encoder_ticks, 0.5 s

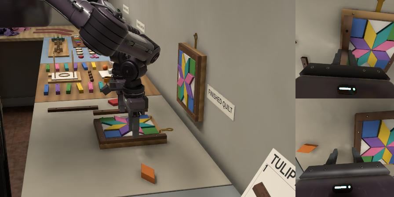R joints 51 42 -86 99 -70 -32 138, 376 -159 77, 0 0 -100, -3 100 0, 46. L joints 62 29 -103 94 -65 -26 -28, 376 94 66, 0 0 -100, 0 -100 0, 21. Torso joints 891. Base. Camera 151 -1359 600, 21 92 -32, 98 -22 1
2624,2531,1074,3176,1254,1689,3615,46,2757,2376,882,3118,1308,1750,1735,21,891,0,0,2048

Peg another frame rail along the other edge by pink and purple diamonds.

2602,2747,1090,3354,1277,1709,3545,110,2758,2376,882,3116,1309,1752,1733,13,891,0,0,2048
